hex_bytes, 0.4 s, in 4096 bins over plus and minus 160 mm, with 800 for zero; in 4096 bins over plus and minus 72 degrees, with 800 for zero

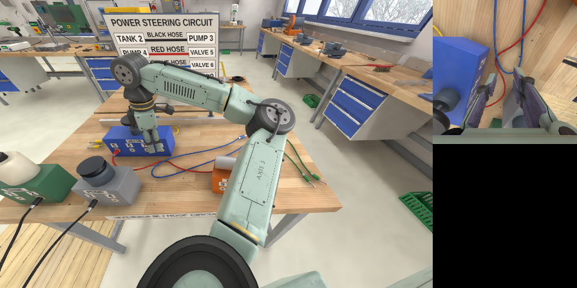R -223 360 375, -7 100 -2, 38 0 -92, 33. Base. Head -16 44. Camera 500, 0 69 72, 100 0 0

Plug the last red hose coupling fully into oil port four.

A3295282E7D17FE4F6B9D800800800800800
